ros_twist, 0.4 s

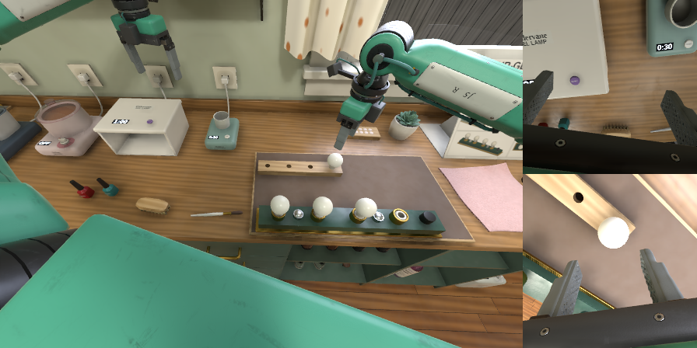R 566 -59 1021, 0 0 -100, 92 -39 0, 60. L 556 468 1119, 0 0 -100, 0 -100 0, 110. Base. Camera 127 26 1368, 58 20 -79, 32 -95 0

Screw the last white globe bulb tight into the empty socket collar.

right_twist: {linear: {x: 0.009, y: 0.005, z: -0.113}, angular: {x: -0.01, y: 0.00, z: 0.32}}
right_gripper: {position: 0.060}
left_twist: {linear: {x: 0.000, y: 0.000, z: 0.000}, angular: {x: 0.00, y: 0.00, z: 0.00}}
left_gripper: {position: 0.110}
cmd_vel: {linear: {x: 0.000, y: 0.000}, angular: {z: 0.000}}
